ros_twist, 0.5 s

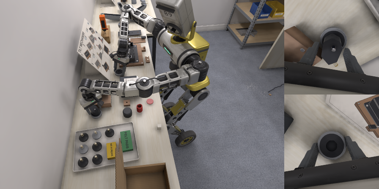R 375 -202 18, 31 20 -93, 55 -83 1, 64. L 614 75 42, 2 -6 -100, 95 30 0, 60. Base. Camera 575 766 893, -23 -61 -76, -92 38 -3

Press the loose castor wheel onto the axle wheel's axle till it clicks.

right_twist: {linear: {x: 0.052, y: 0.041, z: 0.098}, angular: {x: 0.00, y: 0.00, z: -0.02}}
right_gripper: {position: 0.054}
left_twist: {linear: {x: -0.042, y: 0.005, z: 0.073}, angular: {x: 0.01, y: -0.01, z: -0.11}}
left_gripper: {position: 0.060}
cmd_vel: {linear: {x: 0.000, y: 0.000}, angular: {z: 0.000}}
